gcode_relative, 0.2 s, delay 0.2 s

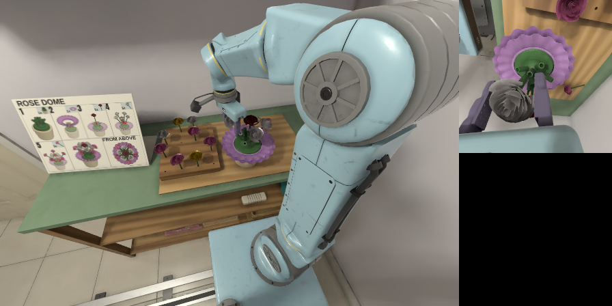R 430 85 1022, -1 -7 -100, 93 35 -3, 51. Camera 15 168 1369, 62 -13 -77, -21 -98 0

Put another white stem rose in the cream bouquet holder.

G91 G1 X2.1 Y-3.7 Z-7.6 A0.0 B0.0 C0.0 S41.5
